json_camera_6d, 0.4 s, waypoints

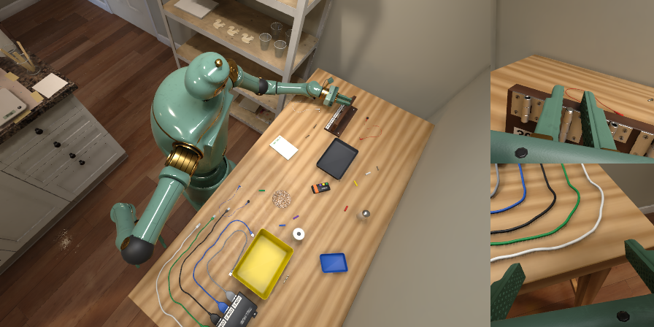R -390 378 988, 48 87 15, -72 48 -50, 110. L 559 -334 1294, 90 39 -18, -43 81 -40, 20. Base. Camera 1108, 1 -44 -90
{"right": {"position": [-0.390, 0.378, 0.988], "rotation": [0.502, -0.127, -0.855, -0.721, 0.484, -0.495], "gripper": 0.110}, "left": {"position": [0.559, -0.334, 1.294], "rotation": [0.004, -0.438, -0.899, -0.428, 0.812, -0.398], "gripper": 0.020}, "base": [0.000, 0.000, 0.000]}

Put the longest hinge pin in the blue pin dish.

{"right": {"position": [-0.389, 0.378, 0.988], "rotation": [0.503, -0.127, -0.855, -0.721, 0.484, -0.496], "gripper": 0.110}, "left": {"position": [0.560, -0.333, 1.296], "rotation": [0.005, -0.437, -0.899, -0.428, 0.812, -0.397], "gripper": 0.000}, "base": [0.000, 0.000, 0.000]}
